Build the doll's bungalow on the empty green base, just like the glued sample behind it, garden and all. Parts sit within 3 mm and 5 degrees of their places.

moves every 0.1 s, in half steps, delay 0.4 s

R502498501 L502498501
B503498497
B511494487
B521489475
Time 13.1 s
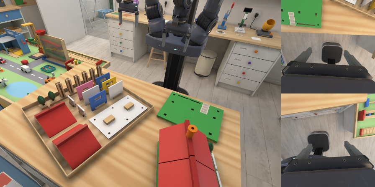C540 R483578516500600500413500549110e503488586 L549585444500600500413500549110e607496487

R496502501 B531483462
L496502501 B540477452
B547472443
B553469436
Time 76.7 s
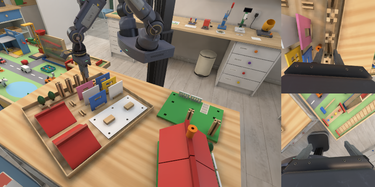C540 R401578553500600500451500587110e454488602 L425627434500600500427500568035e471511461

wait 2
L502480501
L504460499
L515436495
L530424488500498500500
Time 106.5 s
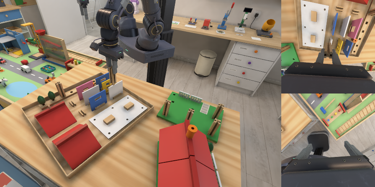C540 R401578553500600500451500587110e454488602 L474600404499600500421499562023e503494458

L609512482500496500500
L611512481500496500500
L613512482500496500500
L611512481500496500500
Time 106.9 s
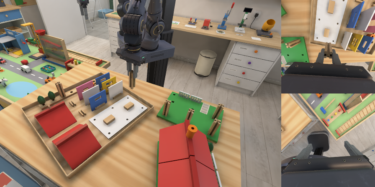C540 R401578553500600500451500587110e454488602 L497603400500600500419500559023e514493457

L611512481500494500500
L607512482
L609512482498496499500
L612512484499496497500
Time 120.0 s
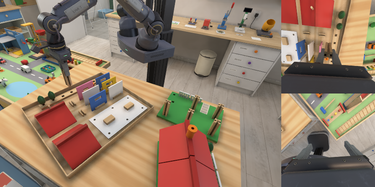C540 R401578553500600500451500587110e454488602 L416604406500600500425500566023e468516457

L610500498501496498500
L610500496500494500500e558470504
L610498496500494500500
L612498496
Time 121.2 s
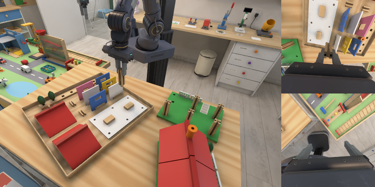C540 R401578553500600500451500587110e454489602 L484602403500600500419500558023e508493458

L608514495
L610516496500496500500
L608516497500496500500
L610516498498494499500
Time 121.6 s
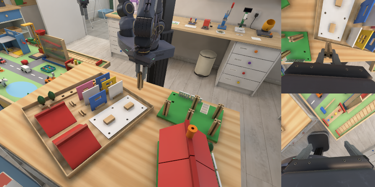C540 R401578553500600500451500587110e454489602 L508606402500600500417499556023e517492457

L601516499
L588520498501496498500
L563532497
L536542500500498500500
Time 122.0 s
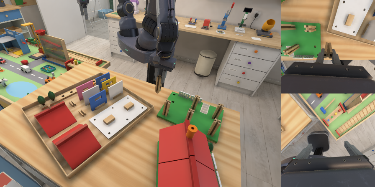C540 R401578553500600500451500587110e454489602 L531609401500600501415499553023e522494454

L516538502
L506526502e491516478
L499512502
hold
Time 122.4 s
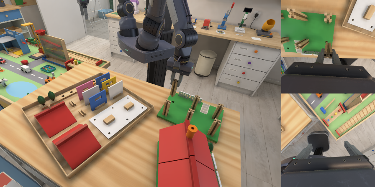C540 R401578553500600500451500587110e454489602 L549615400500600501414500550023e525498446

hold
hold
hold
hold
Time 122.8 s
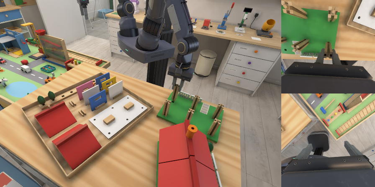C540 R401578553500600500451500587110e454488602 L551621400500600501413500550023e524502441

L499500502
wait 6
L501502503
L502506501
L500508500
L500508500
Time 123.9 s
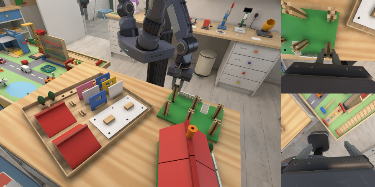C540 R401578553500600500451500587110e454488602 L551621400500600501413500550023e524502441

L501508503498500499500
L501508503
L501510503
L501514503
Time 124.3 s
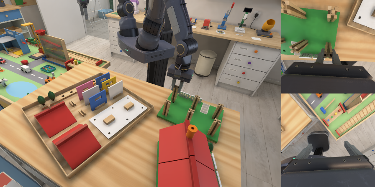C540 R401578553500600500451500587110e454488602 L551623400500600501413500550023e524503440

L501512503
L500508500
hold
hold
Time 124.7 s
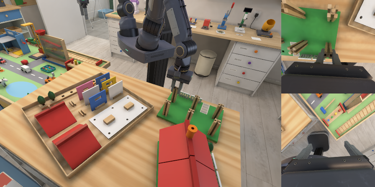C540 R401578553500600500451500587110e454488602 L551625400500600500413500550023e524504439

hold
L501504503500500500512
hold
hold
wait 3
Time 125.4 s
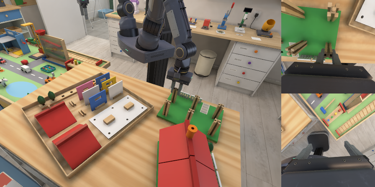C540 R401578553500600500451500587110e454488602 L551626400500600500413500550023e524505438

hold
hold
L500478500500500500507
L499456502
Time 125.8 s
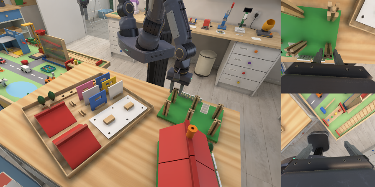C540 R401578553500600500451500587110e454488602 L551627400500600500413500550035e524505437

L493438502
L478430503
L442448500497502501500
L408478500495504502500
L394496499495506502500
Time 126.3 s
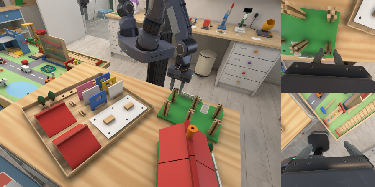C540 R401578553500600500451500587110e454488602 L551621400501600500413500550039e524503440

L387502499497506503500
L389504500496504505500
L387504501496504505500
L389502500496504505500
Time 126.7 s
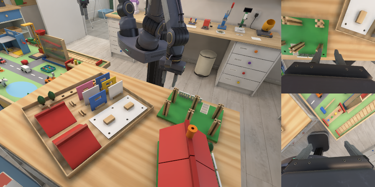C540 R401578553500600500451500587110e454488602 L536613400500600498414501552042e522496450

L387502499496504505500
L389504500494504504500e445508505
L391504501495504502500
L389502500497506503500
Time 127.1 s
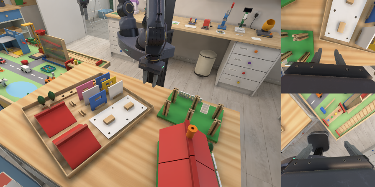C540 R401578553500600500451500587110e454488602 L512614400497600495416500555042e516495452

L391502501496506505500
L391504501496504505500
L389504500494504504500
L392502499494504504500
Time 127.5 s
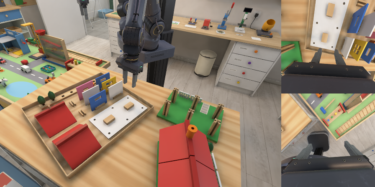C540 R401578553500600500451500587110e454489602 L488615399495600492418500557042e505496453

L392502499496504505500
L391502501496504505500
L389504500496504505500
L389502500494504504500
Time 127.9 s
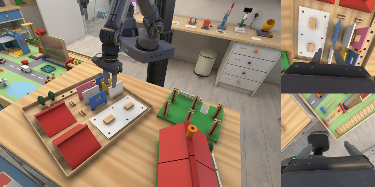C540 R401578553500600500451500587110e454489602 L464616399492599489420500560042e492500454

L390502498495506502500
L389502500497506503500e438546511
L390504498496504505500e441552510
L392504499494504504500
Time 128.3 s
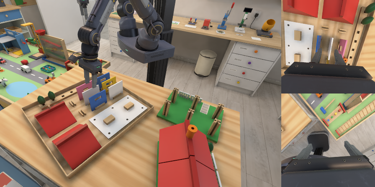C540 R401578553500600500451500587110e454489602 L440617398489598487422499562042e480506456

L390502498494504504500
L398502499496504505500
L406504500496504505500
L425512500
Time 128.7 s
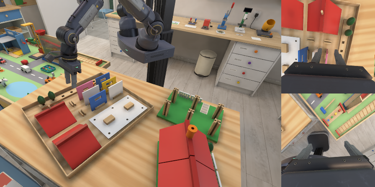C540 R401578553500600500451500587110e454488602 L416618398486598484424500565042e467516458

L449520500497502503500
L472524500
L490522498
L500514500
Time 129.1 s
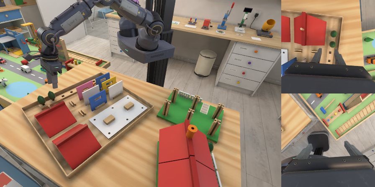C540 R401578553500600500451500587110e454489602 L395619398484597482426500567042e457529458

L502504501
hold
hold
hold
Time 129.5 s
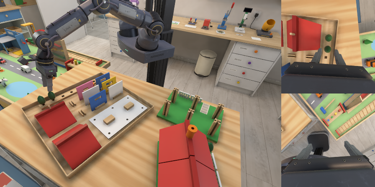C540 R401578553500600500451500587110e454489602 L389624397483597481426500567042e454537457

hold
L503498499
L504498499
L504498499
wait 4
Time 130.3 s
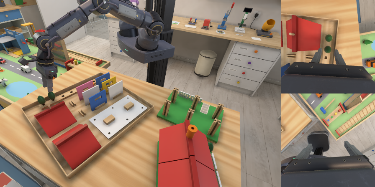C540 R401578553500600500451500587110e454489602 L389624397483597481426500567042e454538457

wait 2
L502512501
L500528500
L500540500
L502544501
L502542501
L502538501
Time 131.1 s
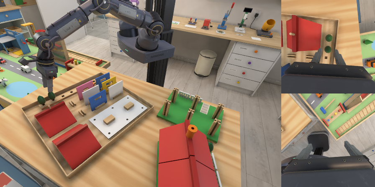C540 R401578553500600500451500587110e454489602 L389625397483597481426500568042e454538457

L500530500
L500520500
L502510501
hold
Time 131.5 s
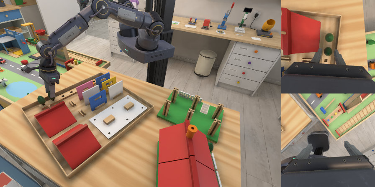C540 R401578553500600500451500587110e454489602 L389634397483597481426500567042e452543456

hold
hold
L502498501500500500460
L502498501500500500460
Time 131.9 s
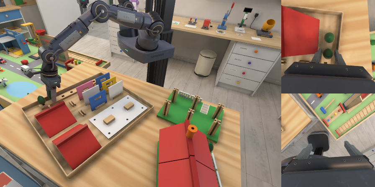C540 R401578553500600500451500587110e454489602 L389639397483597481426500568042e451547455

L502498501500500500460
hold
hold
L502498501500500500468
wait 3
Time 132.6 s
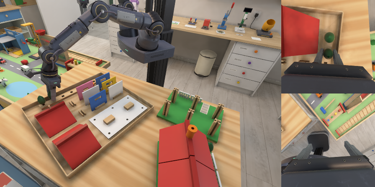C540 R401578553500600500451500587110e454489602 L389639397483597481426500568031e451547455

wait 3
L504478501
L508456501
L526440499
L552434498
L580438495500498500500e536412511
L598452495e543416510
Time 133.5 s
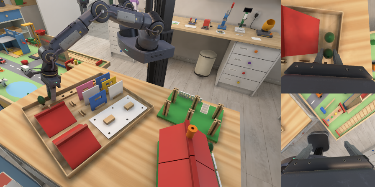C540 R401578553500600500451500587110e454489602 L389638397483597481426500568030e452546455

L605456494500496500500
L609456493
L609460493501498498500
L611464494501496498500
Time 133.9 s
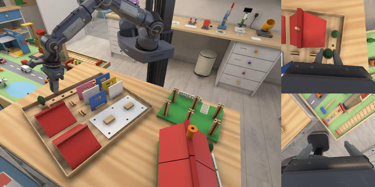C540 R401578553500600500451500587110e454489602 L399625396483597481426500567031e457530457

L609472493
L613476493500496500500
L613484493
L613488493500496500500
